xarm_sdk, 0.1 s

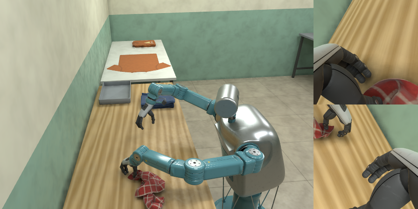R 621 -162 187, -15 -7 -99, 89 41 -17, 62, tips 15 8 124, 21 85 125, 4 86 125. L 735 67 16, 0 0 -100, -75 66 0, 39, tips 15 -20 125, 21 -74 125, 4 -74 125. Base. Camera 656 1169 1018, -6 -88 -46, -100 8 -2
right.set_servo_cartesian([621.1, -162.2, 186.7, -170.4, 0.0, 114.9])
right.set_gripper_position(549)
right.move_thumb(15.1, 8.4, 124.5)
right.move_index(21.0, 85.3, 124.9)
right.move_middle(4.0, 85.6, 124.9)
left.set_servo_cartesian([734.7, 67.0, 16.4, 179.9, 0.1, -131.0])
left.set_gripper_position(347)
left.move_thumb(15.2, -20.0, 124.7)
left.move_index(20.9, -74.3, 125.2)
left.move_middle(4.0, -74.0, 125.3)
base.move(0.0, 0.0, 0.0)

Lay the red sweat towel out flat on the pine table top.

right.set_servo_cartesian([621.0, -162.2, 186.6, -170.4, 0.0, 114.9])
right.set_gripper_position(550)
right.move_thumb(15.2, 8.4, 124.5)
right.move_index(20.9, 85.5, 124.9)
right.move_middle(4.0, 85.7, 124.9)
left.set_servo_cartesian([734.1, 67.6, 16.5, 180.0, 0.1, -131.0])
left.set_gripper_position(336)
left.move_thumb(15.2, -21.9, 124.7)
left.move_index(20.9, -73.3, 125.1)
left.move_middle(4.1, -72.5, 125.3)
base.move(-0.1, 0.2, 0.0)
